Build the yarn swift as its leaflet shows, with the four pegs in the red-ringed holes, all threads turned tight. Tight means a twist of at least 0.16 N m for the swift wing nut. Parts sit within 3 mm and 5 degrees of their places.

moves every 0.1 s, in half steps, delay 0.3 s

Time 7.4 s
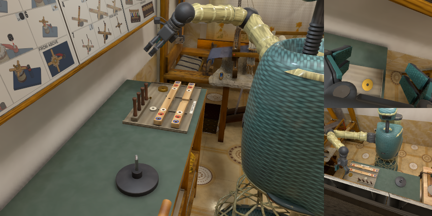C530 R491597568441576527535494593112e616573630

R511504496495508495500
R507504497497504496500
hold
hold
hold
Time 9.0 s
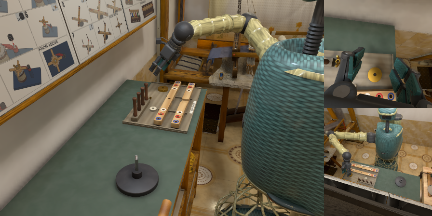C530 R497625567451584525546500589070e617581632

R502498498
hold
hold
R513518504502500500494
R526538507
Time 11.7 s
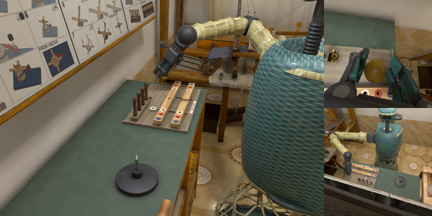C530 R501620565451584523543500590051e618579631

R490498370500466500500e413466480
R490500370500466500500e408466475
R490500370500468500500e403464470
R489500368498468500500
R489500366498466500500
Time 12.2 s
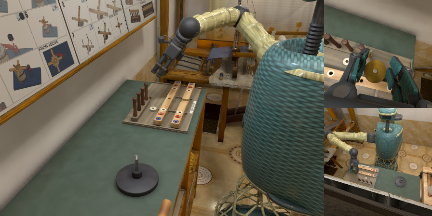C530 R498613534446584511518499598051e596567626

R489500368500466500500e395468451
R489500368500466500500
R489500368498466500500
R490500372498466500500e402480435
R490500372498466500500e403486431
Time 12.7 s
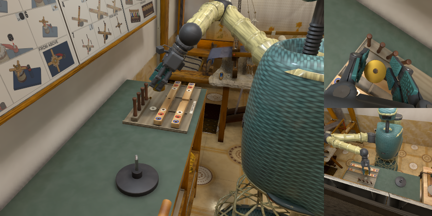C530 R496613502446584496491499600051e574559616

R489500368498466500500e404486424
R490500370498468500500e407490420
R492500369498468500500e411494415
R490500372498468500500e418496412
R490500370500466500500e419500407
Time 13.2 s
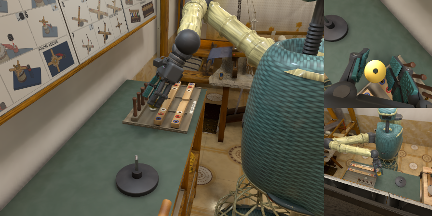C530 R494613467450584480461499592051e546552597

R490500370498466500500e425506406
R490500374498468500500e432508409
R494498391498472502500e444510419
R495498418498480502500
R497500452498488500500
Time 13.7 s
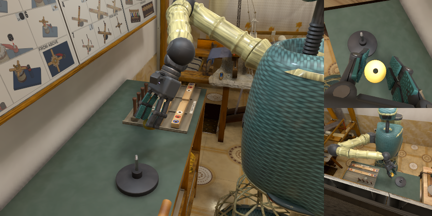C530 R492613432458584466436499576051e524551572

R499500482498494500500
hold
R500498500
hold
hold
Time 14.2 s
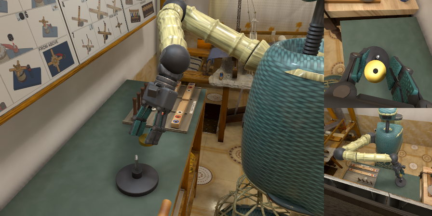C530 R491613414464584459424499565051e515553558

R482506481
R465514466
R462524460
R470526469
R485524485
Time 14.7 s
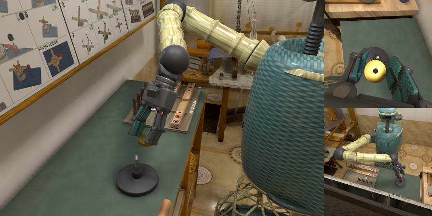C530 R488614411464584459424500565051e512554554

R497526494
R500524502
R500526502
R500534500
R500542500e489528498
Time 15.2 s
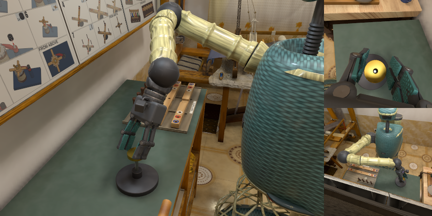C530 R483621405464584459424499565051e509557549

R500542500
R500536500
R500518500
hold
hold
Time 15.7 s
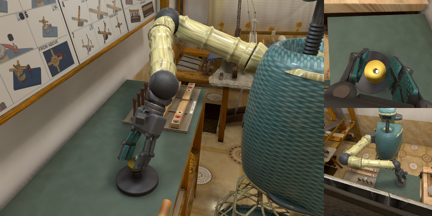C530 R483632405464584459424499565050e507564549

R500500500500500500511
hold
hold
hold
R502496500
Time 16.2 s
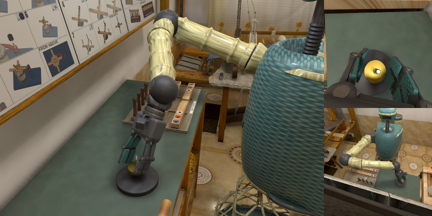C530 R483633405464584459424500565057e506564549

R502472502
R505444505
R509422515
R513414528500498500500e531460533
R525432556500494500500e541478564
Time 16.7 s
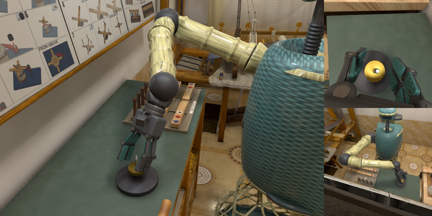C530 R483629406464584459424500565062e507563549

R535458587500490500500e552496594
R541480608500488500500e562512614
R544494616500488500500e572524623
R546502615500488498500e580534621
R547504617500488498500e590538619
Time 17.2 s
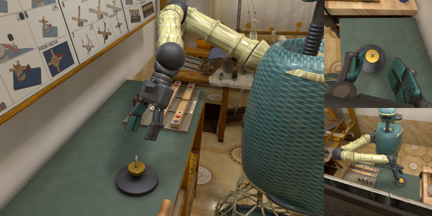C530 R490612424466583456420499560062e521555570

R545504618500488498500e599540616
R545504618500488500500e608544610
R547504617500488500500e617548602
R547504617502486498500e626546596
R545504618502486498500e632548585
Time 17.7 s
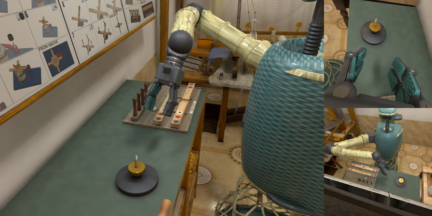C530 R502612457471583452414499551062e546566602

R544504616500488498500e638550576
R546504615500488498500e642550565
R547502617502488498500e647546554
R545502618502488500500e646546542
R544504616500488500500
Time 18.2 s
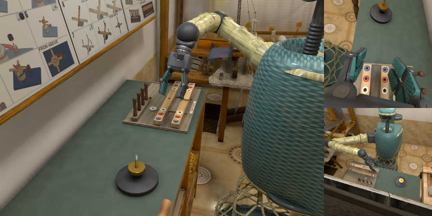C530 R513612485476582448409500542062e575576622

R545504620500488498500
R545506618502488498500
R541520608502488498500
R538538595502488498500
R526552562
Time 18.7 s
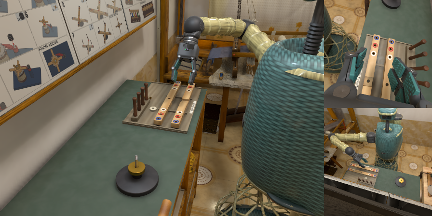C530 R526613521482582445405499530062e623590633

R512556530
R504536509502498500500
hold
R500500500
hold
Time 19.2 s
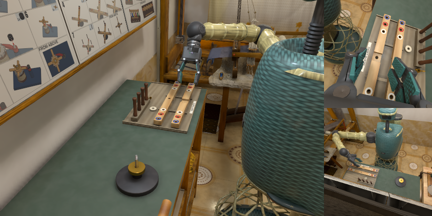C530 R531624536486582444403500525062e641595632

hold
hold
R498526498500500500485
R496554499
R496562499
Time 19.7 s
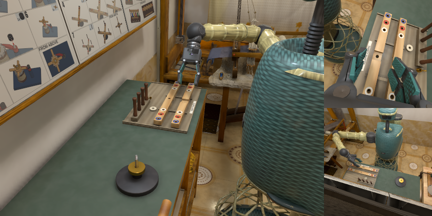C530 R532624536486582445403500525062e641595632

R498558498
R500552500
R500542500
R500522500
R500506500
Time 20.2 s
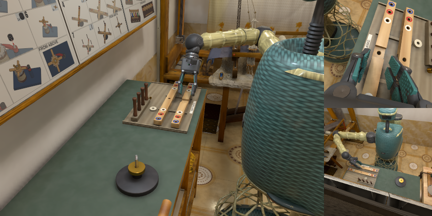C530 R531639536486582444403500524047e641598632

hold
hold
R500500498500500498460
R500500498500500498460
R500500498500500500460
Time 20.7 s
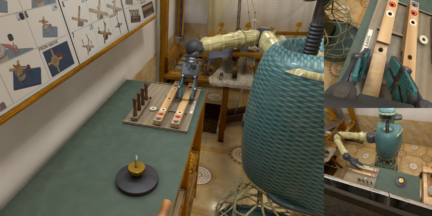C530 R531642536486582445403500525047e642598632

R500498500500500500465
R500494500500500500500
R500470498
R500442498
R500416498e492490501
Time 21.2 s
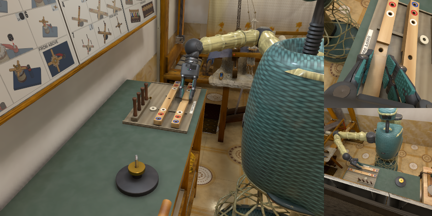C530 R531642536486582444403500525031e641598632

R497402493e482490503
R486408470
R473424442
R459454412
R449484394
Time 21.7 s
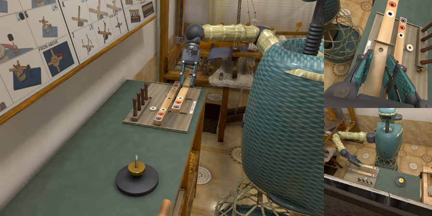C530 R530621533486582445403500525031e636595632

R448498388e362478491
R448500388e361482484
R448500388
R448502388
R448500388
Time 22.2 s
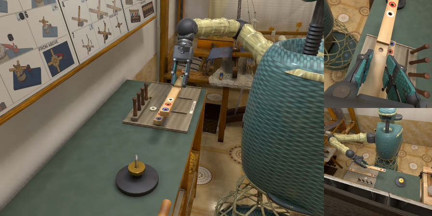C530 R519615509487583445403501525031e608588632

R448498388e368476448
R448500386
R448502388498498502500
R448500388
R449500390e391482421
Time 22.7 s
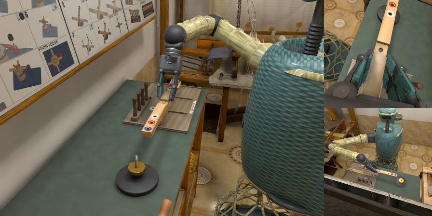C530 R504615475487583445403501525031e562578616

R449500390e396486414
R447500390
R447500390
R452500399
R463498424
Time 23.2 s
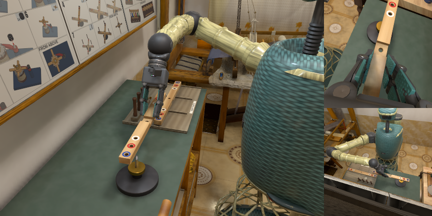C530 R490616445487583445403500523031e532572592

R476498448
R487500474
R495500493
hold
hold
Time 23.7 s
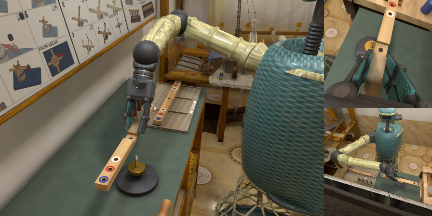C530 R482616426487583445403500524031e520569576

R510504480e490506488
R523510461e482496471
R524518457502500500500e479492465
R522524465
R513530483
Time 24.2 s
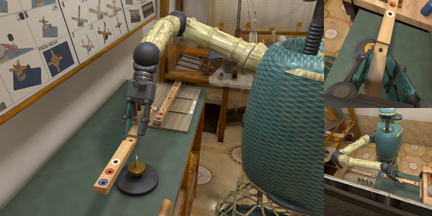C530 R484617422486582445403500524031e517569572

R505534495
R500530500
R500526500
R500524500
R500522500
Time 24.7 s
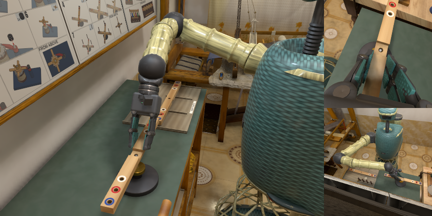C530 R487624417487583445403500524031e515570568

R500522500
R500522500
R500514500
hold
hold
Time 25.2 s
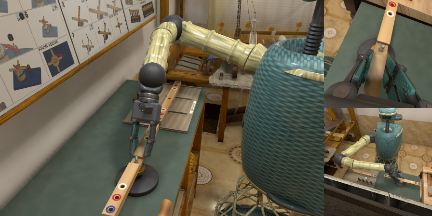C530 R487632417487583445403500524031e514573568

R500498500500500500520
hold
hold
hold
R500496500
R500474500
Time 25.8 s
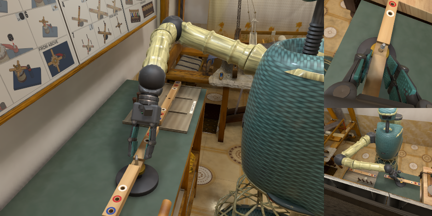C530 R487632418487583445403500524052e514574568

R500446500
R502422512e516466511
R508418529e528468527
R515440566e546486560
R523472599e564510590
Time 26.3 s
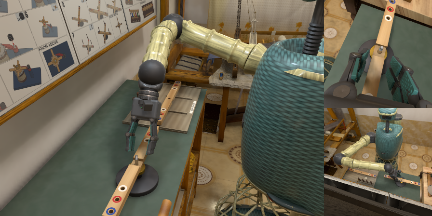C530 R487626418487583445403500524052e514570568

R527490619
R527500621500500500500
R527502621
R529502621e600536597
R527502623
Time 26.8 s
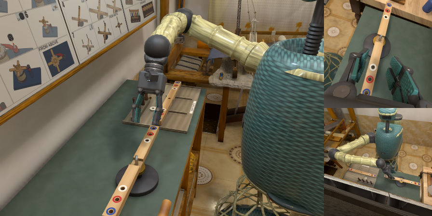C530 R492613441486582445403500524052e534570593

R527504621
R527502621
R529502623e619536567
R527502623500500500500e621540559
R527504623e623536550
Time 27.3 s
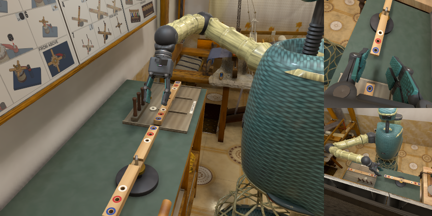C530 R499613475486582445403499524052e563578617

R529504621
R527502623
R527502621
R527506619
R525520613502500498500
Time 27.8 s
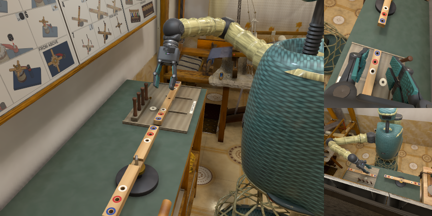C530 R506613508485582444403499524052e597587630

R523538599
R514552564
R508556529e527524501
R501536508
R500512502
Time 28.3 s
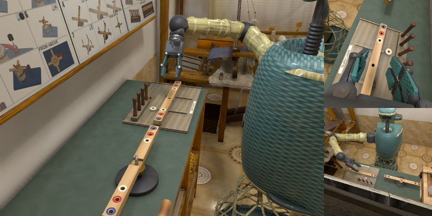C530 R512618538485582444403499524052e623593633

hold
hold
R502526500500500500495
R504552501
R504560501
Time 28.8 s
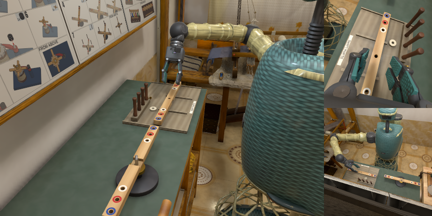C530 R513624540486582445403500524052e624595633

R502558500
R502550498
R502540500
R500522500
R500506500
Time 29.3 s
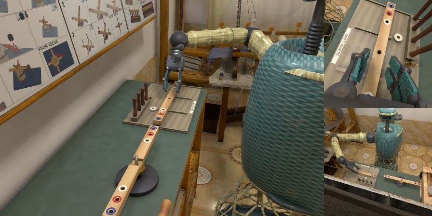C530 R513638541486582444403500524047e626598633

hold
hold
hold
R500500498500502500460
R500500498500502500460
R500498500500500500460
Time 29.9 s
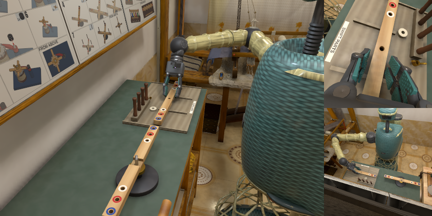C530 R513642541486582444403500524047e627599633

R500498500500500500467
R500494498
R500470498
R500440498
R500414500
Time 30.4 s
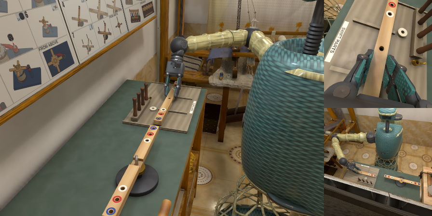C530 R513642541486582444403500525031e627599633

R497400494
R491406475498506500500e471484499
R484424448498514500500e453482497
R476458417500522500500
R467484392500530500500
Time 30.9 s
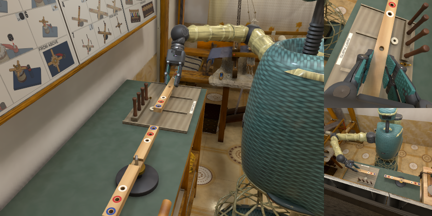C530 R513625541485582445403499525031e625594633

R465498380498532500500
R467498378498532500500e391470484
R469498378498534502500e381466476
R471498379498536502500e373456461
R477500380498536502500
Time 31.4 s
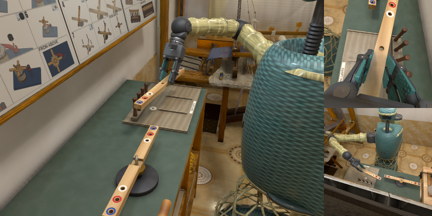C530 R506615514472583451413500549031e599586630

R482498381498536502500
R487500387498534500500e366444426
R490500392498534500500e368450415
R493500400498534502500
R498498403498534502500
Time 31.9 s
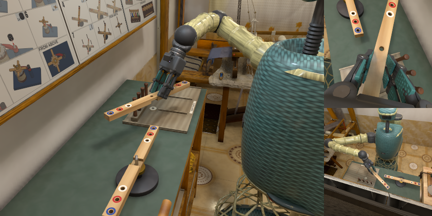C530 R499615482456582464436499576031e562570614

R502500402500534500500
R502500404500534500500e397448373
R504500406500534500500e405454365
R506500405498534500500
R508498403500536502500
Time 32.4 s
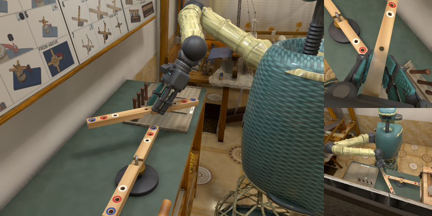C530 R499615458447582478461500592031e537557591

R510500400500538502500
R512500400500538500500
R512500400498538500500e460476343
R510498411498532502500e472484363
R507500431500524502500
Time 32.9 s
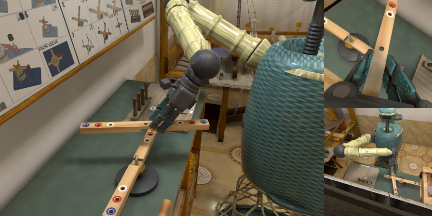C530 R501615431443582498496499600031e515544550

R505498462498514502500
R503500485498506500500
hold
hold
R496500499
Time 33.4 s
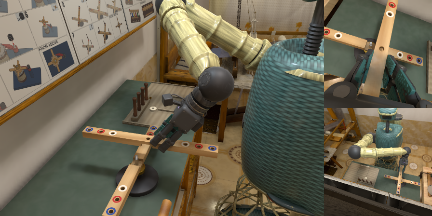C530 R503616411444582514523500597031e509539517

R477504488
R461512479
R459522477
R468530482
R484534491
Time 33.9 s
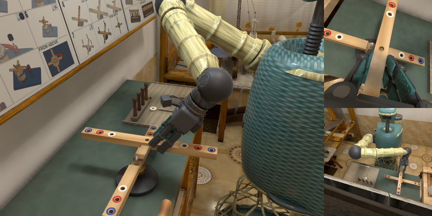C530 R500617409444582514524500597031e508541515

R495534497
R502530500
R502526500
R500524500
R500522500
